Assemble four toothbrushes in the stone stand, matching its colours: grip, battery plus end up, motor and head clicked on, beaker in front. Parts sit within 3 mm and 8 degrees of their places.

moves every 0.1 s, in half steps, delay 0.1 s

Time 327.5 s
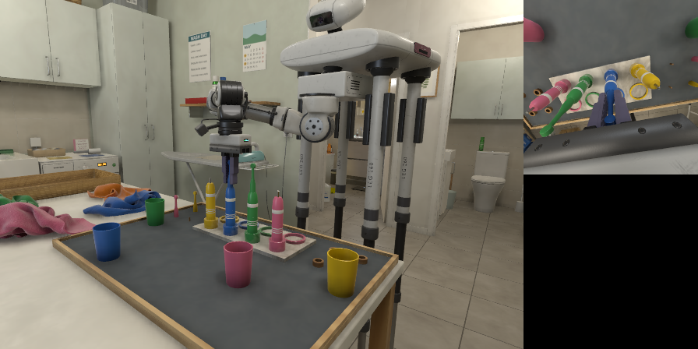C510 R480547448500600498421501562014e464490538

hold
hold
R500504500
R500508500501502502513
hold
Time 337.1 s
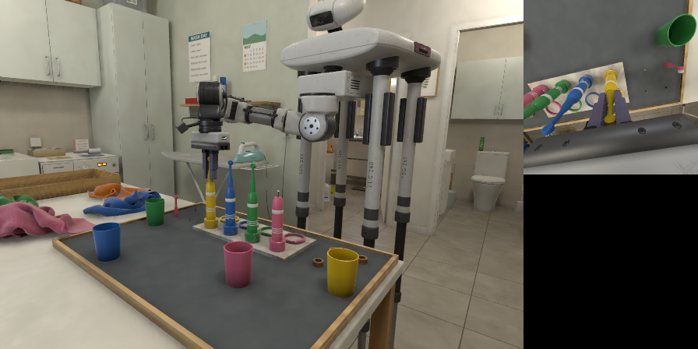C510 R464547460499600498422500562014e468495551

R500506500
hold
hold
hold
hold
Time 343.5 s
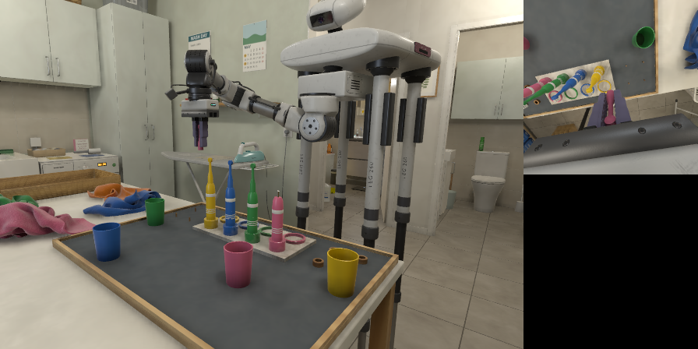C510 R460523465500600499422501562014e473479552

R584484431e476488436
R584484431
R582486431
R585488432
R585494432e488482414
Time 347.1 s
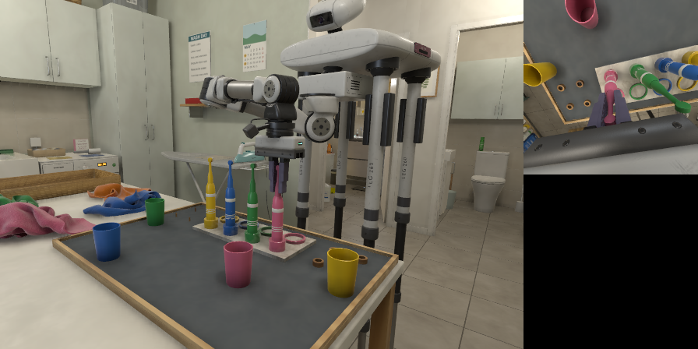C510 R510547423500600498422501562014e462483500

R500508500500500500513
hold
hold
hold
hold
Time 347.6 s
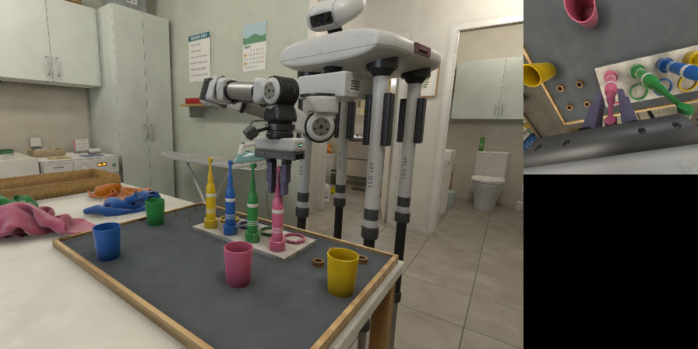C510 R510548423500600498422501562027e462483500

hold
R500486500
R500466500
R500436500
R499414498
R495404489
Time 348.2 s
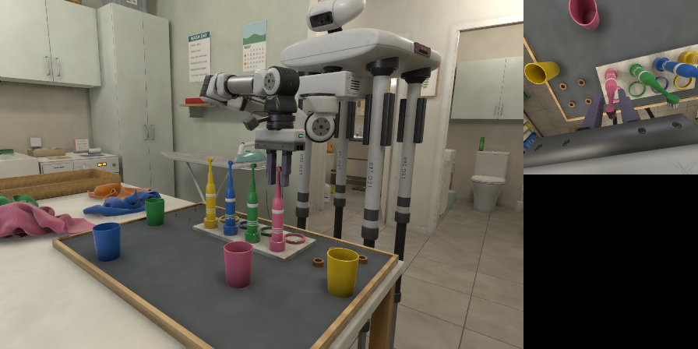C510 R510538422500600498422501562027e464478501

R488414477500500500540
R474452453500500500540
R460494431502502499540
R455532420502502499540
R454554418500502500538
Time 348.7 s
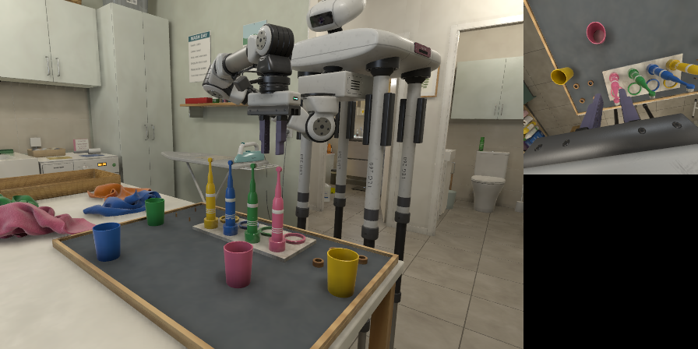C510 R503525411500600499422501563044e466476491

R455568424500502500500e502534447
R458578431500502500500e503540449
R464588438e502546456
R468594447498502501500
R476598461
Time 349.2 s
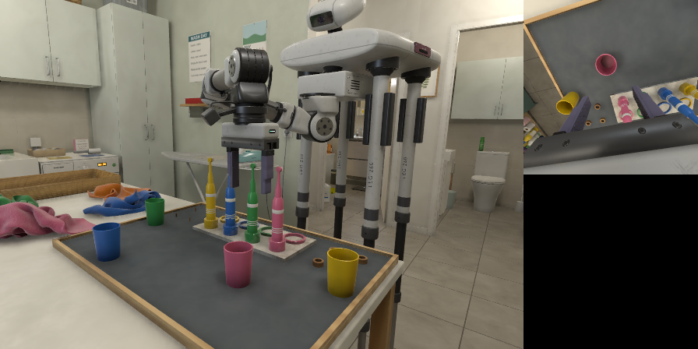C510 R492545392501600500423501564075e467488478

R485596474
R493574486
R497546495
R499522498
hold
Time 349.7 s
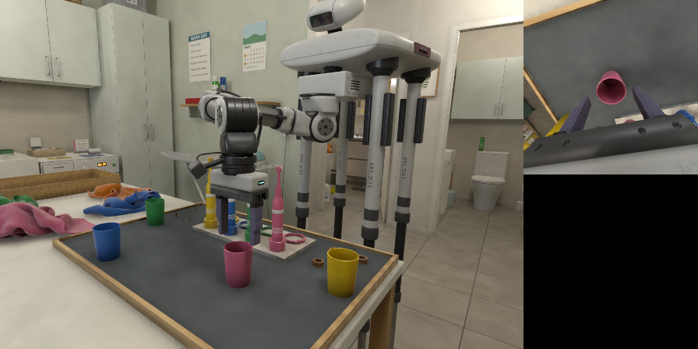C510 R489563387501600499423501564075e467496475

hold
hold
R499506503
R499514503
R499528503502500499500
R500536500
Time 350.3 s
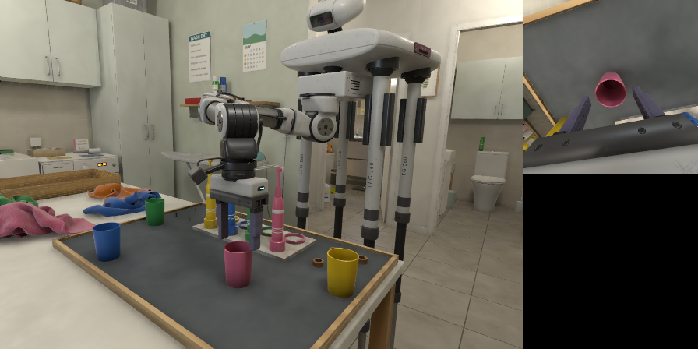C510 R489566387501600499423501564075e466498475

R500530500
R500520500500500500479
R500512500
hold
hold
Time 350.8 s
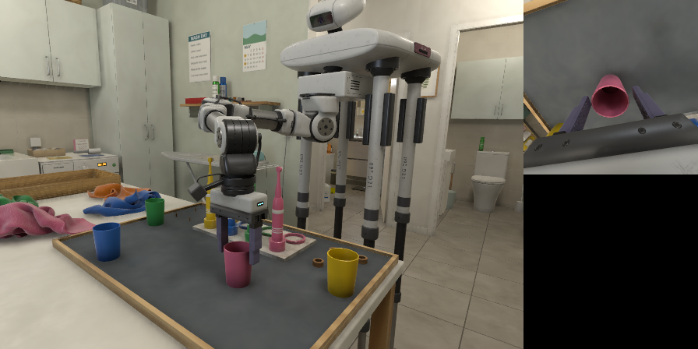C510 R489572387501600500423501564062e466501474

R500500500
hold
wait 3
R500486500
R503470501
R510444506
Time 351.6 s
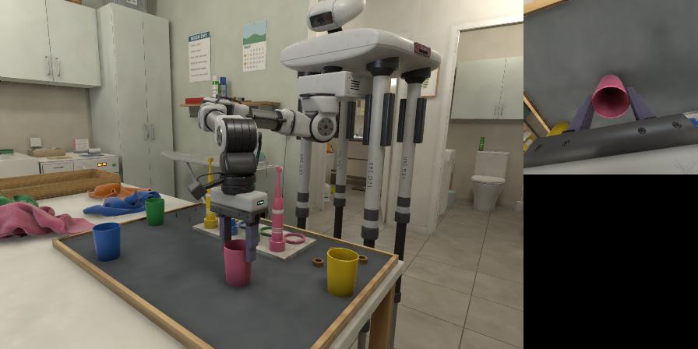C510 R489569387501600499423501564057e466499475

R522426513
R540420522
R557426532
R570438541
R579450545500500500500
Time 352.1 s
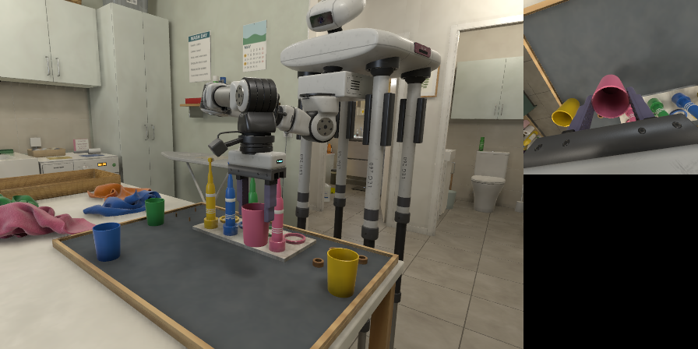C510 R502550394501600499423501564057e467488478

R583462548
R583468552
R577468559
R570464567
R552458577
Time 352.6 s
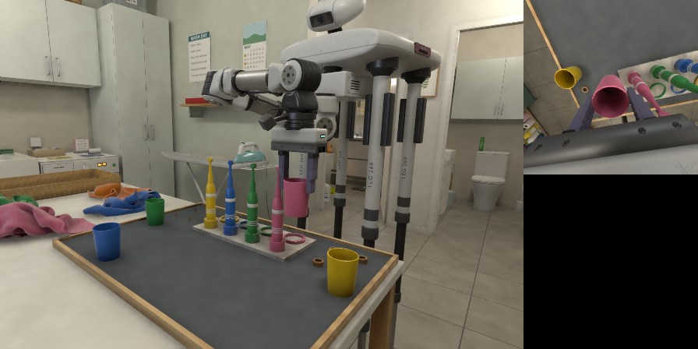C510 R523540409500600499423501564057e468480482

R534458584e487492545
R508464586e474518558
R486480583e474524567
R479520569e475526569
R481558555
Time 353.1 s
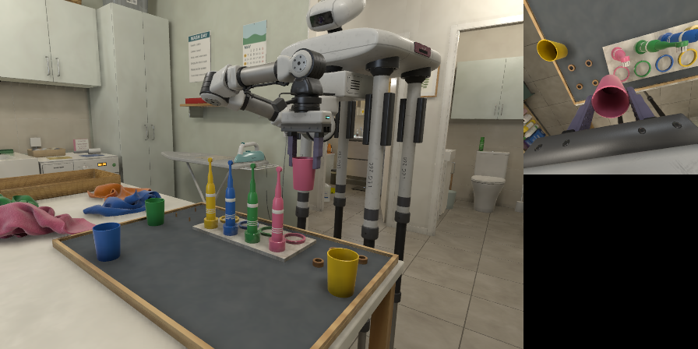C510 R525534431501600498424502565057e463482498

R487586536
R491598522
R495598512
R496588506
R499566503
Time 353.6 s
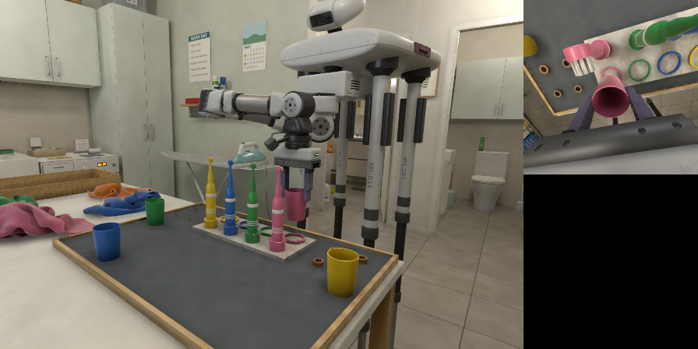C510 R523559437501600499423501564057e460494502

R500540500
R500518500
hold
hold
hold
R498506501501500502500
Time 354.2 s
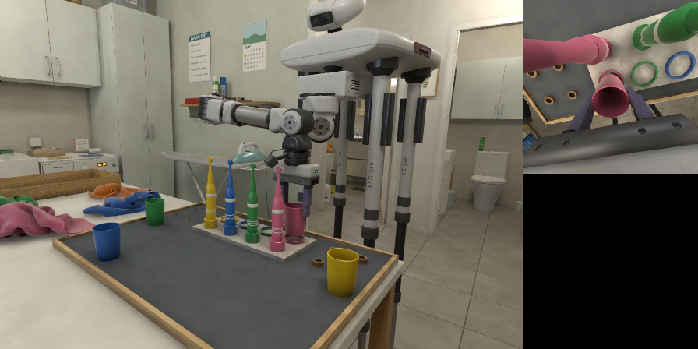C510 R523564437501600499423502564057e459496502

R498514501
R498518501
R500518500
R500516500
R500512500500500500510
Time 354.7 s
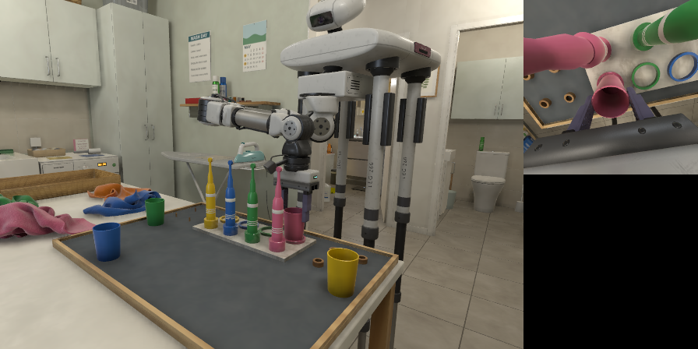C510 R523568437501600500423501564057e459498501

hold
hold
hold
hold
hold
R500486500
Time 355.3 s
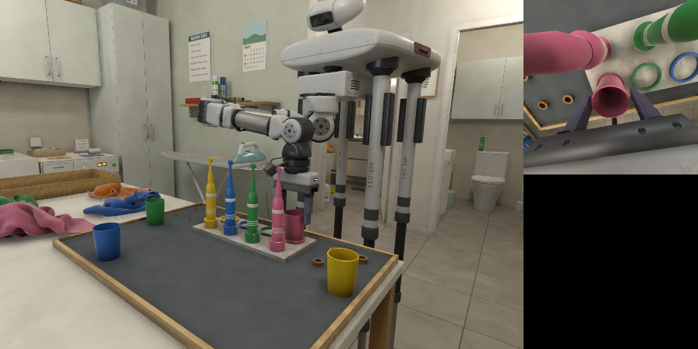C510 R523569437501600499423501564067e459498501

R500468500
R502440499
R503416496
R505406484
R512412467
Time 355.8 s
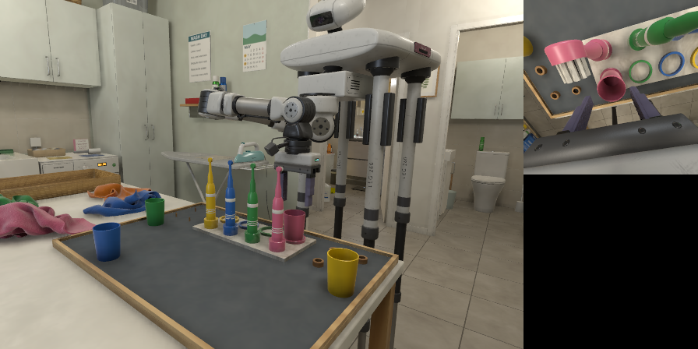C510 R523552436500600499423501564067e460490501

R521444440
R527482417
R530512404499500498500
R530528400499500498508
R528534401
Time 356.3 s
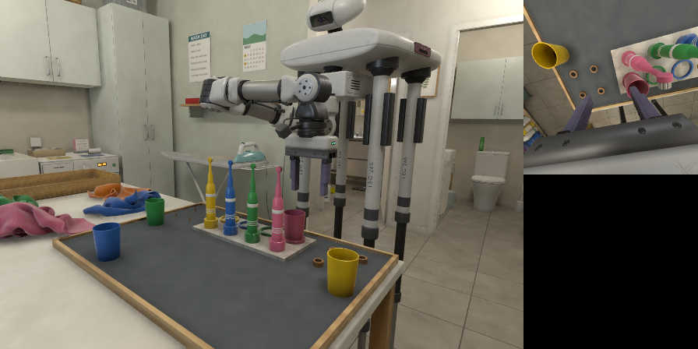C510 R530548415501600500423501564067e466487480

R528534401
R528534401
R528536401
R524540407
R522542419
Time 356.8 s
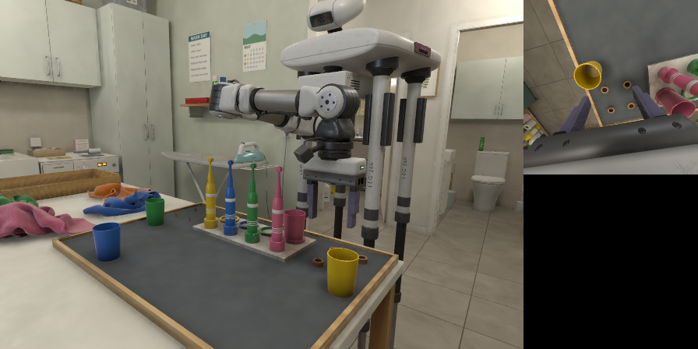C510 R537557388501600500423501564075e478493457

R515538445
R508532471
R501518488
hold
R500500500
